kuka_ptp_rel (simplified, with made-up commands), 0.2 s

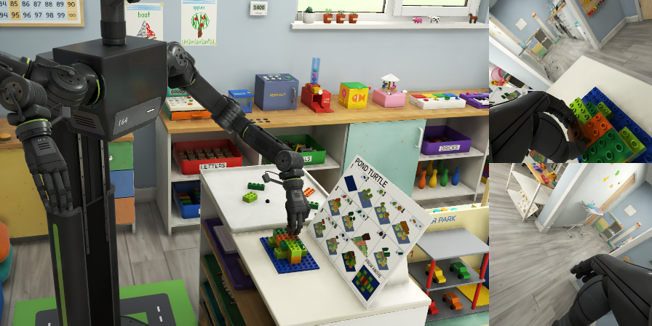R joints 56 139 -60 144 82 -44 46, 278 -442 421, -1 0 -100, 92 -39 -1, 81, tips 13 -10 103, 18 89 104, 3 90 105, -11 90 102, -24 88 86. L joints 20 44 -37 84 68 -46 -34, 504 251 83, 1 0 -100, -69 72 0, 26, tips 13 -21 104, 20 -59 105, 6 -59 105, -8 -36 47, -18 -35 42. Torso joints 837. Base. Camera 1013 -1094 910, -42 82 -40, 88 47 5

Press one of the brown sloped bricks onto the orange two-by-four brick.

L: PTP_REL {A1 0.38, A2 -0.17, A3 -0.19, A4 -0.20, A5 0.05, A6 -0.56, A7 -0.12}
L: GRIP(11.6)
L: SET_thumb({thumb_x 0.0, thumb_y 2.0, thumb_z 0.8})
